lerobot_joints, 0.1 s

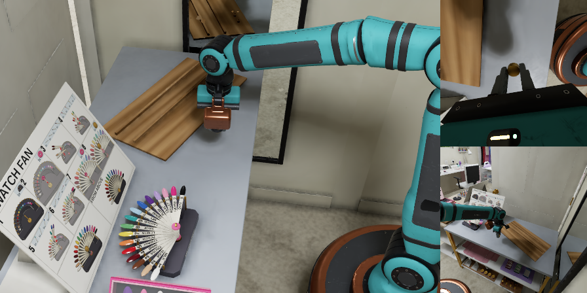R joints 36 3 110 0 67 -118, 542 -353 836, 0 0 -100, -99 15 0, 25. Camera 697 738 1729, -11 -74 -66, -99 12 3
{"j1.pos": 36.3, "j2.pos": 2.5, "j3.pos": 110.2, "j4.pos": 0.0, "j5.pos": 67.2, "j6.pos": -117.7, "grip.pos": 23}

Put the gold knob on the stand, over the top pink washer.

{"j1.pos": 31.2, "j2.pos": 0.9, "j3.pos": 109.3, "j4.pos": 0.0, "j5.pos": 69.8, "j6.pos": -126.5, "grip.pos": 0}
